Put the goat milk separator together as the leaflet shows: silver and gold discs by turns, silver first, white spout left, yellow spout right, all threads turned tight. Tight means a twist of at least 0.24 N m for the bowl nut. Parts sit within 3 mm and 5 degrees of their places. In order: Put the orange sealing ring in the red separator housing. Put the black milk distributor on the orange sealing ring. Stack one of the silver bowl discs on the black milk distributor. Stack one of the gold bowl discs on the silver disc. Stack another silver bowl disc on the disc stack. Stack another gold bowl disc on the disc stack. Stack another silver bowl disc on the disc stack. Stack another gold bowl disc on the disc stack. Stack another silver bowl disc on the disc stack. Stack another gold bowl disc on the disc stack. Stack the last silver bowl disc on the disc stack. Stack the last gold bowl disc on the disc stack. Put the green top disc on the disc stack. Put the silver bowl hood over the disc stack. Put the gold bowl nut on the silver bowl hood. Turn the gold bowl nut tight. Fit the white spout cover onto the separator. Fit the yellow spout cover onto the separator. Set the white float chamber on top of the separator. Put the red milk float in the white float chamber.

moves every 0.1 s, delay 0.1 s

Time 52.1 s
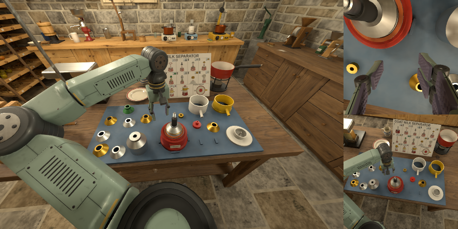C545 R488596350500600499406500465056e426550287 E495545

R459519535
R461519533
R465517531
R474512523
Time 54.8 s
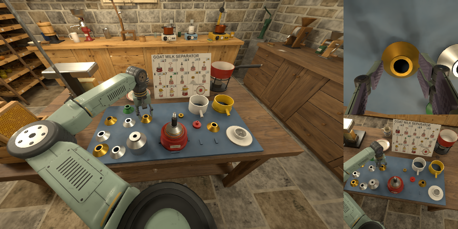C545 R465619370500600500406500465052e423565290 E495545

R500500500500500500460
R500500500500500500460
R500500500500500500463
hold
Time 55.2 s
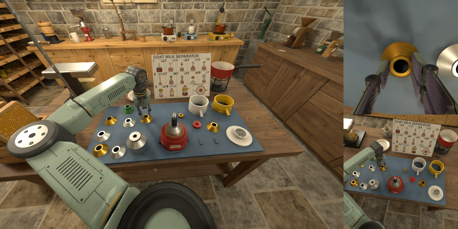C545 R465619370500600500406500465034e423565291 E495545

hold
hold
hold
hold
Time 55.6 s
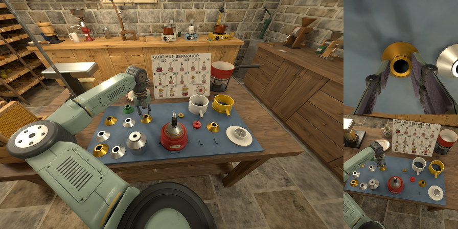C545 R465619370500600500406500465033e423565290 E495545

hold
R500494500
R501485499
R507472494
R514462487
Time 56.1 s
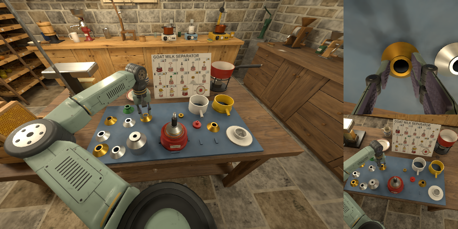C545 R466615370500600500406500465033e424564290 E495545

R520456482
R523453480e505471494
R525452479
R525452479
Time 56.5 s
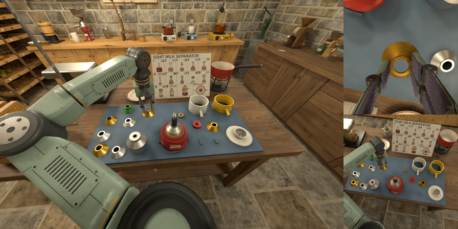C545 R474597362500600501406500465033e425554288 E495545

R524453480
R525452479
R525453478
R527455477
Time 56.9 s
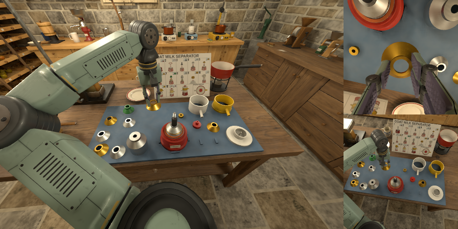C545 R484577354500600501406500465033e428543287 E495545

R531464474
R536474469
R538492468e508484496
R536505469
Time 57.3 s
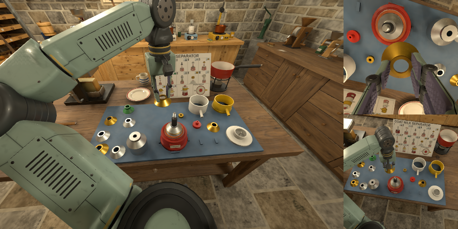C545 R497564343499600501406500465033e433534286 E495545

R527512477
R517510486e499506506
R508506494e498508507
Re499506505
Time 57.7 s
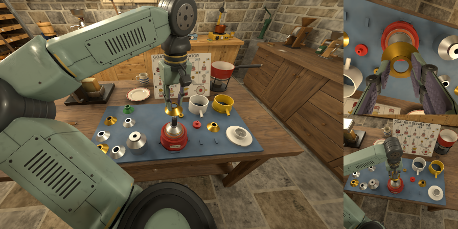C545 R507568334500600500406500465033e434532286 E495545

hold
R500500500
R500501500
R500506499
R501512499
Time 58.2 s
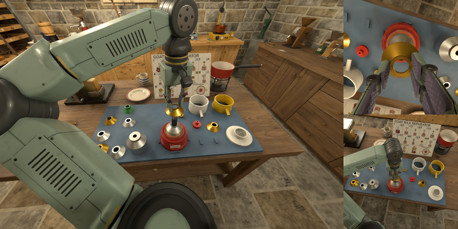C545 R507568334500600500406500465033e434533287 E495545

R501518500
R500522500
R500524500
R500524500
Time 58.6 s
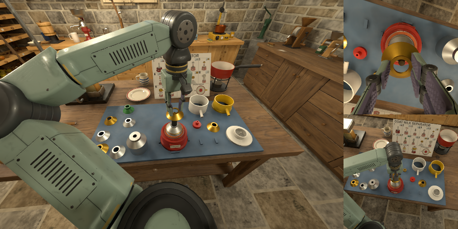C545 R507575334500600500406500465033e433536288 E495545

R500524500
R500525500
R500526500e495507499
R500526500
